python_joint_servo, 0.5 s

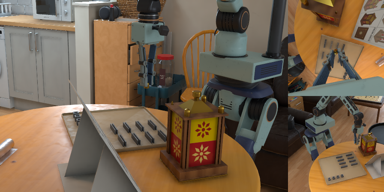R joints -12 31 -6 94 3 55 -94, 546 63 235, 0 -1 -100, 99 15 0, 16. Torso joints 382. Base. Camera 1332 952 535, -63 -72 -29, -76 65 2
arm.servo_j([-0.201, 0.542, -0.103, 1.644, 0.057, 0.960, -1.636])
arm.gripper.move(0.016)
torso.move(0.382)
base.move(0.000, 0.000, 0.000)

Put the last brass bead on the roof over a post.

arm.servo_j([-0.362, 0.612, -0.061, 1.451, 0.037, 1.080, -1.422])
arm.gripper.move(0.000)
